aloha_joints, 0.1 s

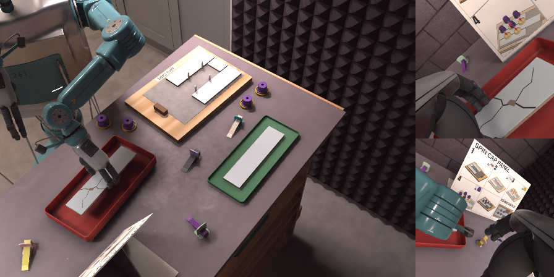R joints 129 18 -80 96 -98 98 -103, 509 -27 249, 0 0 -100, 100 0 0, 96, tips 15 -12 123, 21 106 124, 4 106 125. L joints 121 15 -114 84 74 -84 107, 622 122 48, 1 2 -100, -79 -62 -2, 53, tips 15 -13 124, 24 -81 125, 7 -81 126. Torso joints 224. Base. Camera 1408 192 1130, -59 19 -79, 34 94 -3
[2.108, 0.258, -1.997, 1.461, 1.289, -1.460, 1.875, 0.55, 0.015, -0.013, 0.124, 0.024, -0.081, 0.125, 0.007, -0.081, 0.126, 2.254, 0.308, -1.397, 1.672, -1.716, 1.708, -1.801, 1.00, 0.015, -0.012, 0.123, 0.021, 0.106, 0.124, 0.004, 0.106, 0.125, 0.224, 0.000, 0.000, 0.000]

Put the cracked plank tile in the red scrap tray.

[2.076, 0.255, -2.006, 1.463, 1.261, -1.446, 1.899, 0.39, 0.015, -0.034, 0.120, 0.022, -0.071, 0.124, 0.006, -0.069, 0.123, 2.254, 0.308, -1.396, 1.674, -1.716, 1.708, -1.800, 1.00, 0.015, -0.012, 0.123, 0.021, 0.106, 0.124, 0.004, 0.106, 0.125, 0.224, 0.000, 0.000, 0.000]
